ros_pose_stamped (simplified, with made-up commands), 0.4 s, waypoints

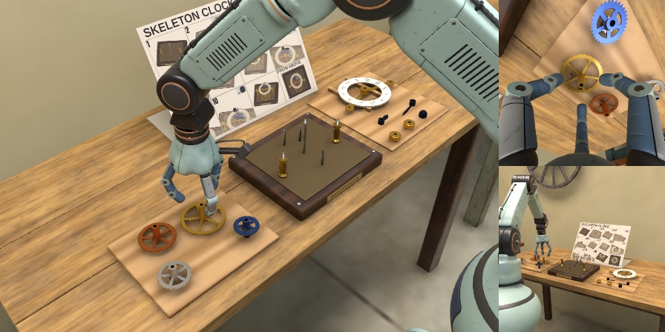R 530 102 76, 0 0 -100, 0 100 0, 62, tips 0 -40 146, 33 19 146, -33 19 146. Base. Camera 60 620 758, 42 -62 -66, -84 -54 -3
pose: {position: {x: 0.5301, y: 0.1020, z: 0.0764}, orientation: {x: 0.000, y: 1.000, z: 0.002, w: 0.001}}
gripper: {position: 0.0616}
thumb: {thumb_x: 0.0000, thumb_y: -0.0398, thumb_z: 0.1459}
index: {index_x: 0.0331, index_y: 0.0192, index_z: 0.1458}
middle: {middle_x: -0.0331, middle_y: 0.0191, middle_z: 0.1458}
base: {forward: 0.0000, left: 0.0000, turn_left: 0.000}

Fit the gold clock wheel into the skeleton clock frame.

pose: {position: {x: 0.5308, y: 0.1015, z: 0.0508}, orientation: {x: 0.000, y: 1.000, z: 0.002, w: 0.002}}
gripper: {position: 0.0478}
thumb: {thumb_x: 0.0000, thumb_y: -0.0320, thumb_z: 0.1458}
index: {index_x: 0.0262, index_y: 0.0146, index_z: 0.1460}
middle: {middle_x: -0.0262, middle_y: 0.0151, middle_z: 0.1460}
base: {forward: -0.0001, left: 0.0000, turn_left: 0.000}
